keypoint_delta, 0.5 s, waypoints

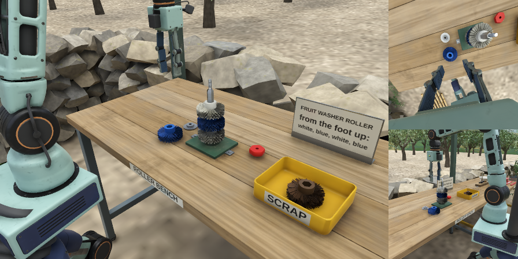R -91 261 899, 0 100 0, 68 0 -73, 58. Base. Camera 523, -2 48 88, 100 5 0

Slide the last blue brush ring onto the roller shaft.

R479677509498499500499501501 B500500500
